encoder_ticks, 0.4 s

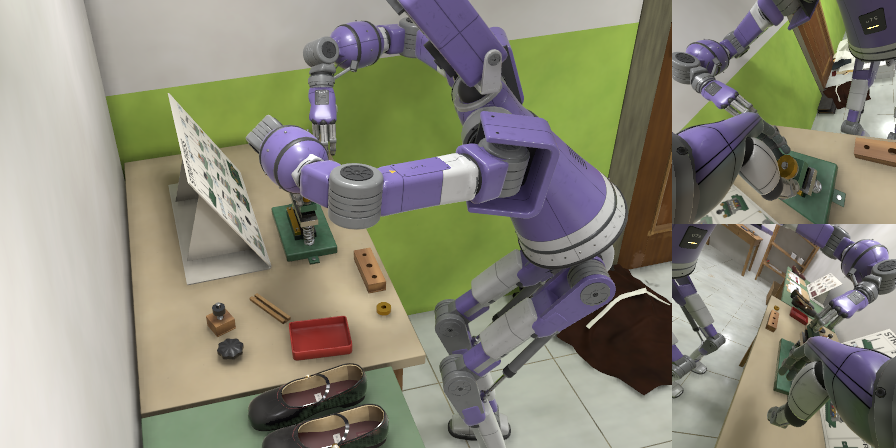R joints 103 72 -67 113 116 -74 -54, 420 -220 142, 0 0 -100, 0 100 0, 49, tips 15 15 124, 24 79 126, 7 79 126, -10 40 66. L joints 130 33 -98 93 130 -69 -65, 465 25 157, 1 1 -100, 45 89 1, 39, tips 15 -20 124, 24 -74 126, 7 -74 126, -10 -40 66. Torso joints 367. Base. Camera 335 1490 1155, 4 -80 -59, -100 -2 -3
3217,2871,1285,3329,3370,1204,1439,49,15,15,124,24,79,126,7,79,126,-10,40,66,3523,2428,933,3106,3525,1265,1303,39,15,-20,124,24,-74,126,7,-74,126,-10,-40,66,367,0,0,2048

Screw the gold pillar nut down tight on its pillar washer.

3211,2870,1291,3329,3367,1203,1440,49,15,15,124,24,79,126,7,80,126,-10,40,65,3708,2507,723,3343,3296,1622,1942,39,15,-20,124,24,-74,126,7,-73,125,-10,-40,66,367,0,0,2048
